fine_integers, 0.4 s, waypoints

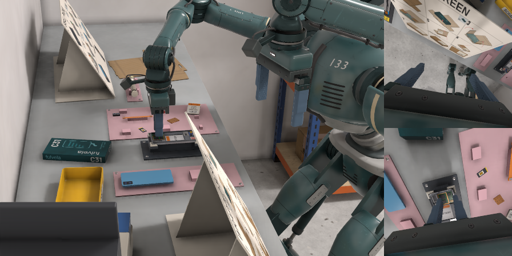R 488 -203 840, -1 -1 -100, -29 -96 1, 25. L 442 273 1113, 0 0 -100, 0 -100 0, 110. Base. Camera 1015 1062 1570, -39 -79 -47, -90 43 2
48793,-20337,84033,30959,-4544,-124,2499,44199,27333,111263,31408,4,8,11000,0,0,0

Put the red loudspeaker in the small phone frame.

44309,-29732,84228,29242,-11205,-129,2499,44194,27324,111247,31411,3,10,11000,-11,-6,0
